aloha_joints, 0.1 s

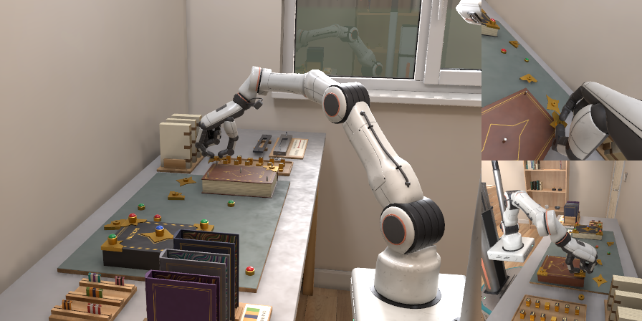R joints 50 39 56 15 82 -97, 623 -460 885, 5 1 -100, 97 24 5, 3, tips 25 48 155, 26 79 158, 9 64 89, -14 61 80, -31 59 72. Torso joints 301. Base. Camera 297 1259 1423, 13 -95 -30, -99 -14 1
[0.881, 0.685, 0.981, 0.257, 1.430, -1.692, 0.02, 0.025, 0.048, 0.155, 0.026, 0.079, 0.158, 0.009, 0.064, 0.089, -0.014, 0.061, 0.080, -0.031, 0.059, 0.072, 0.301, 0.000, 0.000, 0.000]

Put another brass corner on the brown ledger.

[0.881, 0.685, 0.990, 0.262, 1.421, -1.695, 0.00, 0.026, 0.062, 0.148, 0.029, 0.065, 0.150, 0.009, 0.064, 0.089, -0.014, 0.061, 0.080, -0.031, 0.059, 0.073, 0.301, 0.000, 0.000, 0.000]
